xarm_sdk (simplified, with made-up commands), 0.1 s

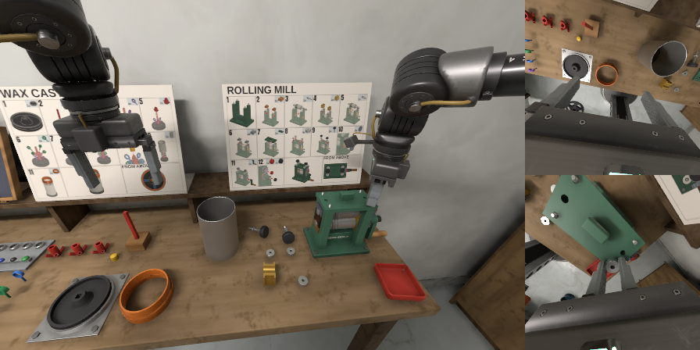R 509 -327 187, 0 -1 -100, 83 -55 0, 22. L 485 227 293, 0 0 -100, 0 -100 0, 110. Base. Camera 139 -9 498, 85 -8 -52, -10 -100 0
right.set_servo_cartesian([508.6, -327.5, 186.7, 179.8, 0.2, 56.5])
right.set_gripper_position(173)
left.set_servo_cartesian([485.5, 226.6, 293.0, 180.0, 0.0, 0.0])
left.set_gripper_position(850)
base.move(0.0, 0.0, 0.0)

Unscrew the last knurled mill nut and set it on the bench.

right.set_servo_cartesian([508.9, -326.8, 186.5, 179.9, 0.2, 90.0])
right.set_gripper_position(94)
left.set_servo_cartesian([485.9, 226.7, 292.9, 180.0, 0.0, 0.0])
